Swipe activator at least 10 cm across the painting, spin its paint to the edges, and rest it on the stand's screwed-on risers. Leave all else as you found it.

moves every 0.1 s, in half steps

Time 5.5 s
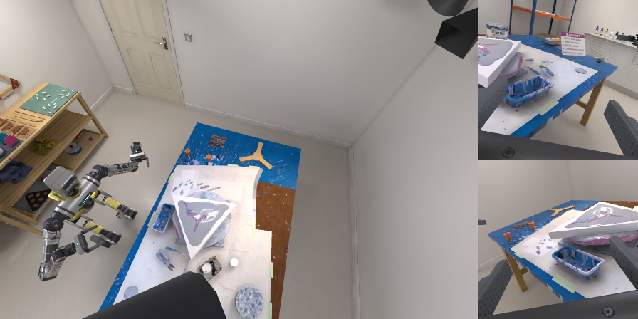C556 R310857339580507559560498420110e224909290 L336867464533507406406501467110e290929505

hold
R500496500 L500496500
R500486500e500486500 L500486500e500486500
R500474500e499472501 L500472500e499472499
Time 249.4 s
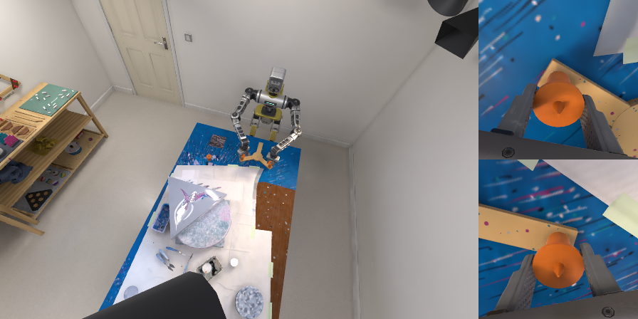C556 R539918537500600500420500440048e519859606 L605918519500600500416500554048e657861569

R500500500500612500500 L497502500500612500500
R500502500500612500500 L497502500500612500500
R500502500500612500500 L497502500500612500500
R501502499500612500500e507514501 L497502500500612500500
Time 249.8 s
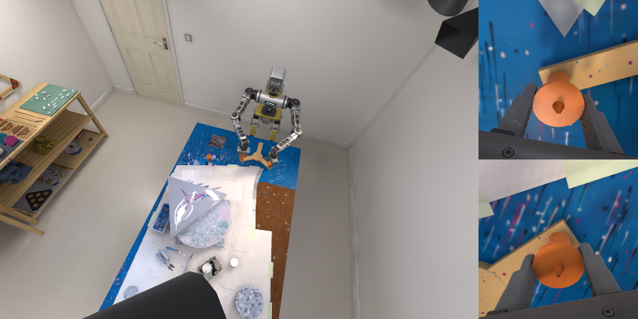C556 R539918537500600500402500521048e519860606 L605918519500600500485500599048e657859569

R501502499500612500500 L497502503500612500500
R501502499499612501500 L497502503500612500500
R503502500499612501500 L497502503500614500500
R503502500500612500500 L496504502500614500500
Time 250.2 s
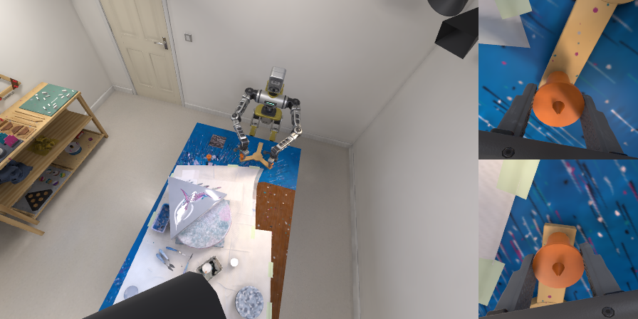C556 R539918537500600500451500587048e520863607 L605918519500600500565500576048e657858569

R503502500500610500500 L497504503500612500500
R503502500500610500500 L497504503500612500500
R503502500500612500500 L497504503500612500500
R503502500500612500500 L497504503500612500500
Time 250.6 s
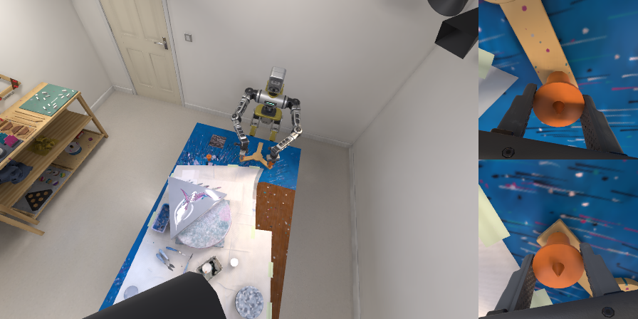C556 R539918537500600500533500594048e521864607 L605918519500600500600500502048e657857569

R501502499500604500514 L499504504500606500514
R501502499500564500500 L499504504500566500500
R500502500500522500500 L499502501500522500500
R500500500500504500500
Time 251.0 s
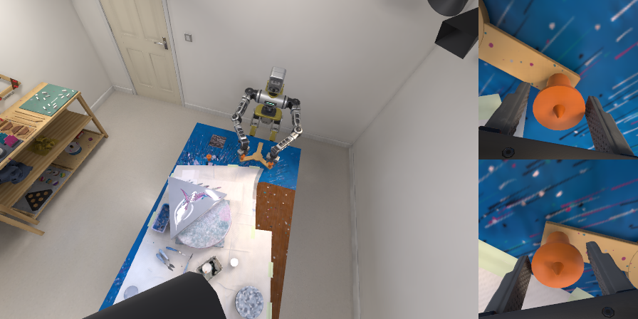C556 R539918537500600500574500567062e521865607 L605918519500600500589500454062e657856569

R500500500500492500500 L500498500500492500500
R500498500500452500500 L501498499500454500500
R500496500500410500500 L501498499500412500500
R500498500500392500500 L500498500500392500500e500510503
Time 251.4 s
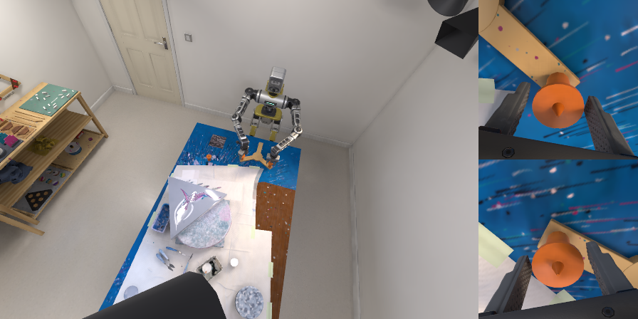C556 R539918537500600500547500588062e521864607 L605918519500600500599500486062e657856569

R500500500500390500500 L499500501500388500500
R500500500500388500500 L499500501500388500500
R500500500500388500500 L500500500500388500500
R500500500500388500500 L500500500500388500500
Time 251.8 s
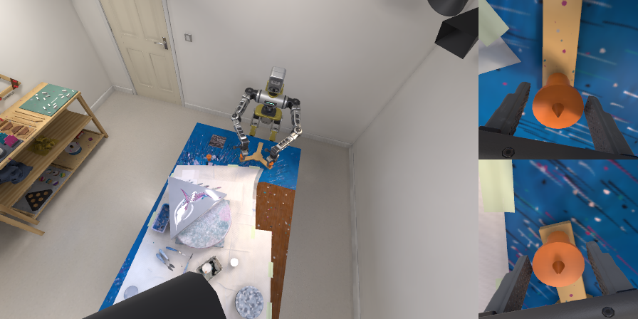C556 R539918537500600500465500594062e520862606 L605918519500600500576500565062e657858569

R499500499500388500500 L500500500500388500500
R499500499500388500500 L500500500500388500500
R499500501500388500500 L500500500500388500500
R500500500500388500500 L500500500500388500500
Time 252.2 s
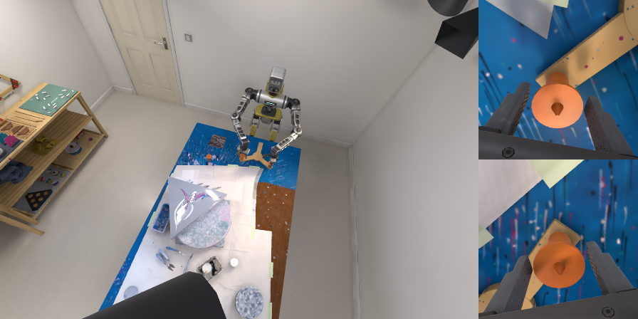C556 R539918537500600500406500535062e519861606 L605918519500600500501500600062e657859569

R500500500500388500500 L500500500500388500500
R500500500500390500500 L500502500500388500500
R500500500500390500500 L500500500500388500500
R500500500500388500500 L500500500500388500500
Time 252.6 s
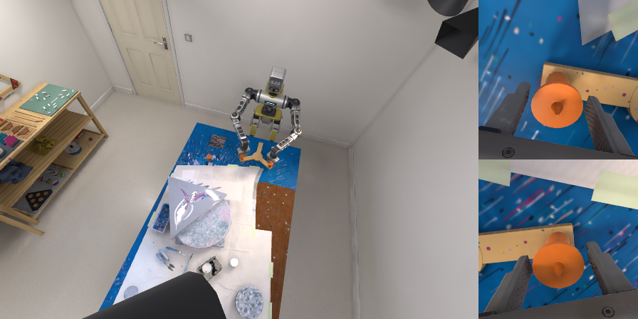C556 R539918537500600500411500454062e519859606 L605918519500600500425500567062e657860569

R500500500500388500500e500504500 L500500500499388499500
R500500500500388500500 L500500500500388500500
R501500501500388500500 L500500500500390500500
R500500500500388500500 L501500499500388500500e496514504
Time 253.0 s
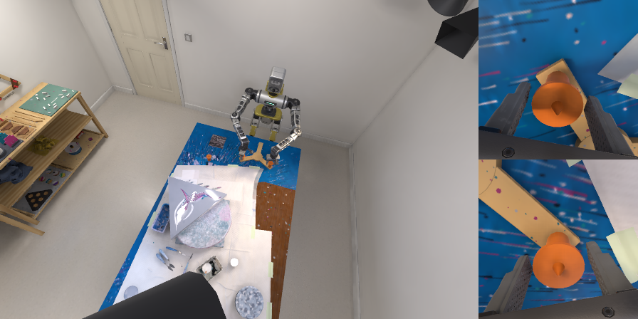C556 R539918537500600499477499403062e518859606 L605918519500600500401500488062e657862570

R500500500501388501500 L500500500500388500500
R500500500501388501500 L500502500500388500500
R501500499500388500500 L500500500500388500500
R499500499500388500500 L500500500500388500500
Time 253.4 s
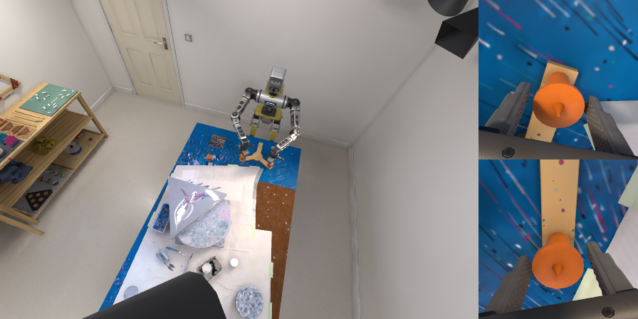C556 R539918537500600500558500418062e519858606 L605918519500600500443500418062e656864571

R500500500500396500460 L499500501500396500460
R500500500500436500460 L499500501500436500460
R500500500500478500460 L500500500500478500460
R500500500500496500490 L500500500500496500490
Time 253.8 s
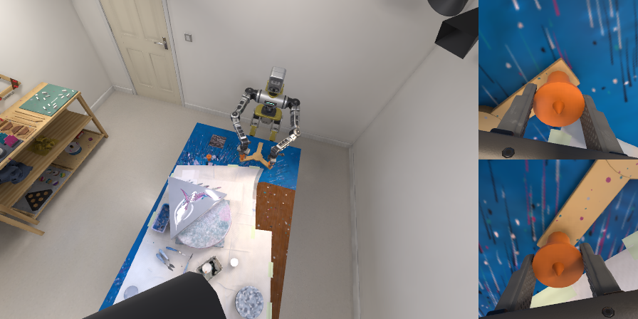C556 R539918537500600500590500456048e518857606 L605918519500600500490500400049e655865571

R500500500500508500490 L500500500500508500490
R500500500500548500490 L500500500500548500490
R500500500500590500500 L500500500500590500500
R500500500500608500500 L500500500500608500500
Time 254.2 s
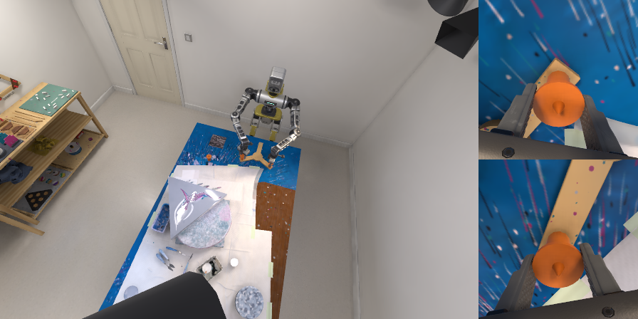C556 R539918537500600500569500428048e518857606 L605918519500600500456500410049e656864571

R500500500500612500500 L500500500500612500500
R500500500500612500500 L500502497500612500500
R500500500500612500500 L500502497500612500500
R500500500500612500500 L500502500500612500500
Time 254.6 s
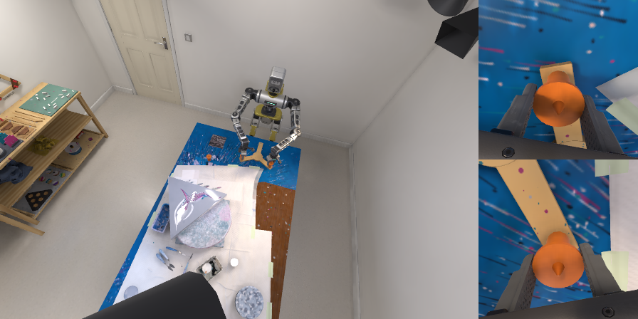C556 R539918537499600500492500400048e519858606 L605918519500600500404500473049e656862570

R500500500499612499500 L500502500500612500500
R500500500499612499500 L500502500500612500500
R501502499500612500500 L499502499500612500500
R501502499500612500500e506516503 L497502500500612500500
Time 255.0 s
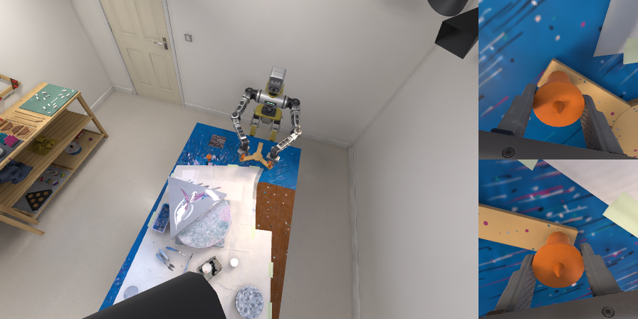C556 R539918537500600500420500441048e519859606 L605918519500600500416500554049e657860570

R501502499499610499500 L497502500500612500500
R501502499499610499500 L497502500500612500500
R501502499500612500500 L497502500500612500500
R501502499500612500500 L496502502500612500500
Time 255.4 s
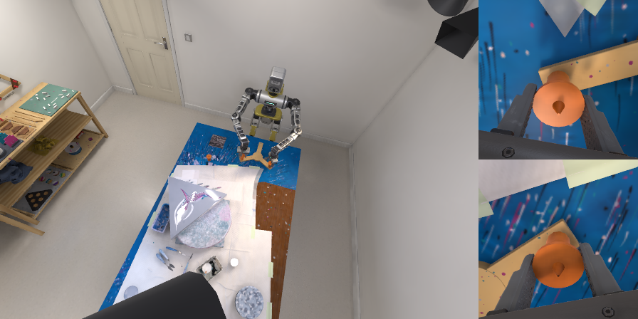C556 R539918537500600501402500521048e520861606 L605918519500600500485500599049e657859569

R501502499499612501500 L497502503500612500500
R501502499499612501500 L497502503500614500500
R501502499499612501500 L496502504500614500500
R501502499499612501500 L496502504500614500500
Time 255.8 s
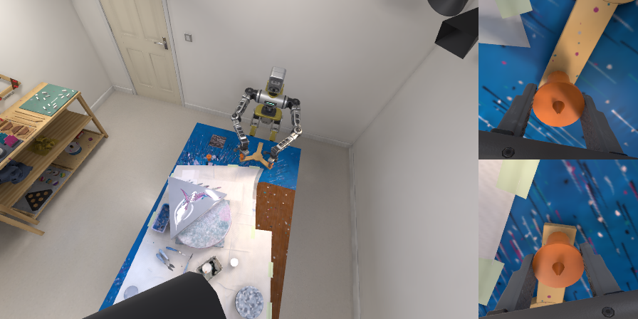C556 R539918537500600500451500587048e520863606 L605918519500600500564500577049e657858569

R501502499500604500500 L497504503500608500500
R500502500500566500500 L499502501500572500500
L499502504
R498502496
